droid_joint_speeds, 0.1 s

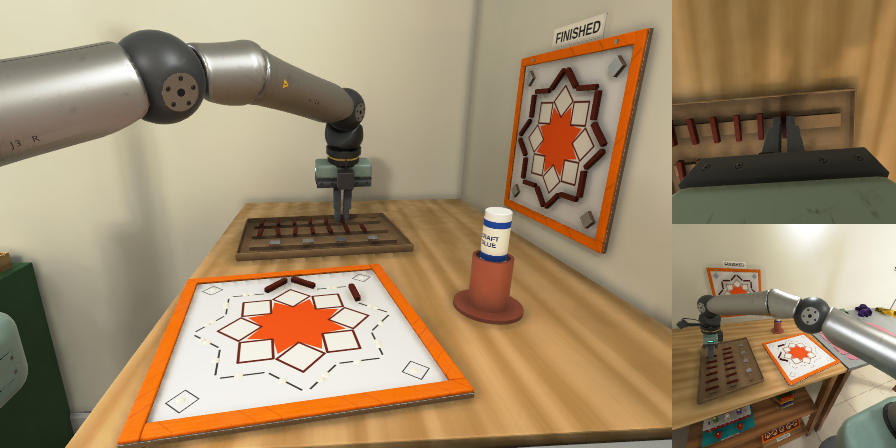R joints -39 69 22 35 -12 70 -45, 543 565 806, -2 21 -98, 100 9 0, 7. Torso joints 403. Base. Camera 492 -230 1024, 5 96 -29, 100 -5 -1

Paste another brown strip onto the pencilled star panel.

[0.00, -0.03, 0.00, -0.04, 0.00, 0.06, 0.00, 0.94, 0.000, 0.000, 0.000, 0.00]
